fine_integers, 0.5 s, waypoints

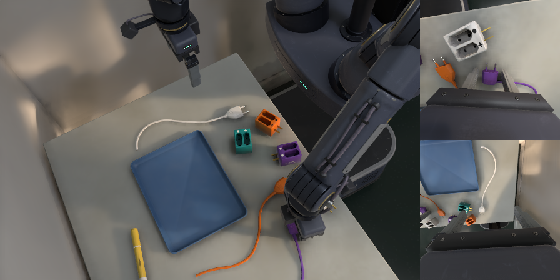R 487 21 225, 0 0 -100, 0 -100 0, 110. L 413 401 13, 0 0 -100, 21 98 0, 52. Camera 636 601 955, -13 -46 -88, -89 45 -10
48726,2070,22462,31400,15,-31,11000,41290,40149,1271,-3350,-31191,-21,5192

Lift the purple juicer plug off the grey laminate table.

48725,2063,22461,31409,15,-17,11000,41376,40148,1286,-3348,-31183,-4,1192
